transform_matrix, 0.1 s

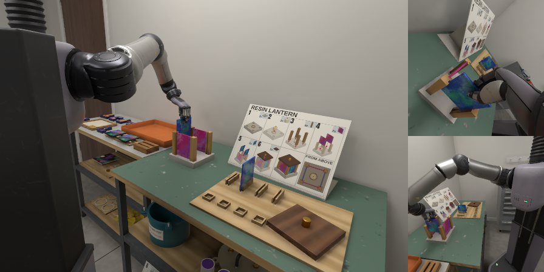R 541 -319 179, -3 -3 -100, -63 -77 5, 1, tips 13 35 104, 17 48 105, 3 48 104, -9 34 56. Base. Camera -489 -350 438, 95 -6 -31, -5 -100 4
matrix: 0.774 -0.633 -0.030 0.541 -0.633 -0.773 -0.034 -0.319 -0.002 0.046 -0.999 0.179; gripper: 0.001; thumb: 0.013 0.035 0.104; index: 0.017 0.048 0.105; middle: 0.003 0.048 0.104; ring: -0.009 0.034 0.056
base: 0.000 0.000 0.000

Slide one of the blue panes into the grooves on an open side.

matrix: 0.774 -0.632 -0.028 0.540 -0.633 -0.773 -0.034 -0.319 0.000 0.045 -0.999 0.144; thumb: 0.013 0.044 0.101; index: 0.017 0.042 0.103; middle: 0.003 0.044 0.103
